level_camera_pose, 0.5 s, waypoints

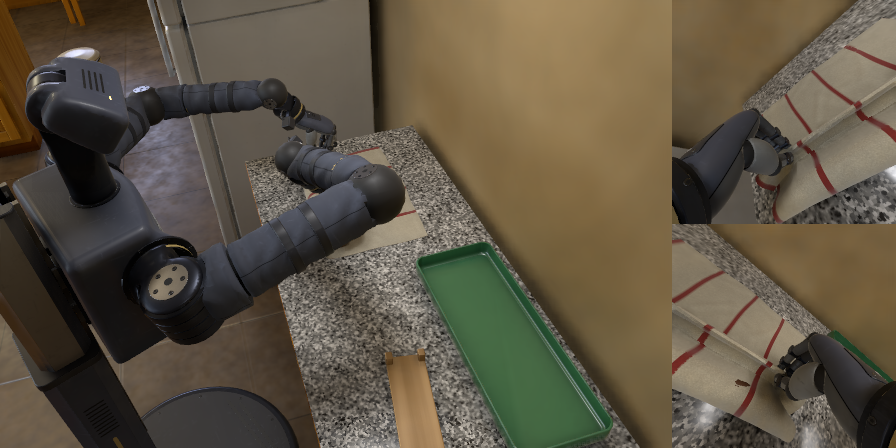R -43 871 1006, 0 100 0, 97 0 23, 0, tips 17 41 123, 21 55 124, 4 48 126, -13 47 122, -28 49 109. L -101 871 1250, 0 100 0, -97 -1 -23, 0, tips 14 -38 124, 20 -51 126, 3 -49 125, -12 -47 122, -28 -49 109. Base. Camera 1723, -5 66 75, 100 8 0
R489718502500600500597500523000t500500500i500500500m500500500r500500500l500500500 L475718563500600500403499477000t500500500i500500500m500500500r500500500l500500500 B500500500

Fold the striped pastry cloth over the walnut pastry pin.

R494724503500600500597500523000t500512495i500495498m501495498r500501500 L479723564500600500403500477000t503481493i500511496m501505498l500499500
